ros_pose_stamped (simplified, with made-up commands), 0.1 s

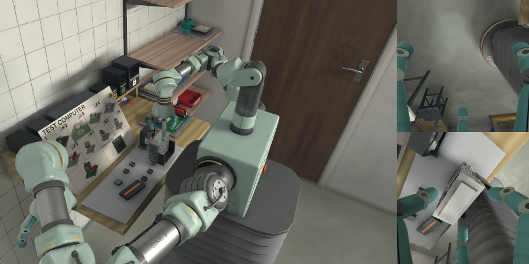R 384 -223 170, 0 -2 -100, -100 -6 1, 80, tips 0 -48 146, 42 24 146, -42 24 146. L 329 428 307, -1 0 -100, 30 -95 0, 142, tips 0 82 147, 71 -41 147, -71 -41 147. Base. Camera -89 765 1011, 24 -76 -60, -92 -38 12
right_pose: {position: {x: 0.3845, y: -0.2228, z: 0.1702}, orientation: {x: 0.729, y: -0.685, z: 0.006, w: 0.009}}
right_gripper: {position: 0.0802}
right_thumb: {thumb_x: 0.0000, thumb_y: -0.0480, thumb_z: 0.1463}
right_index: {index_x: 0.0417, index_y: 0.0241, index_z: 0.1464}
right_middle: {middle_x: -0.0417, middle_y: 0.0241, middle_z: 0.1463}
left_pose: {position: {x: 0.3290, y: 0.4284, z: 0.3069}, orientation: {x: -0.988, y: -0.152, z: 0.003, w: 0.000}}
left_gripper: {position: 0.1421}
left_thumb: {thumb_x: 0.0000, thumb_y: 0.0820, thumb_z: 0.1466}
left_index: {index_x: 0.0711, index_y: -0.0411, index_z: 0.1465}
left_middle: {middle_x: -0.0711, middle_y: -0.0410, middle_z: 0.1465}
base: {forward: 0.0000, left: 0.0000, turn_left: 0.000}

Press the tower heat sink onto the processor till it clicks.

right_pose: {position: {x: 0.3801, y: -0.2078, z: 0.1572}, orientation: {x: 0.704, y: -0.710, z: 0.002, w: 0.007}}
right_gripper: {position: 0.0808}
right_thumb: {thumb_x: 0.0000, thumb_y: -0.0480, thumb_z: 0.1462}
right_index: {index_x: 0.0416, index_y: 0.0244, index_z: 0.1462}
right_middle: {middle_x: -0.0416, middle_y: 0.0236, middle_z: 0.1461}
left_pose: {position: {x: 0.3289, y: 0.4285, z: 0.3068}, orientation: {x: -0.988, y: -0.152, z: 0.002, w: 0.000}}
base: {forward: -0.0001, left: 0.0001, turn_left: 0.000}
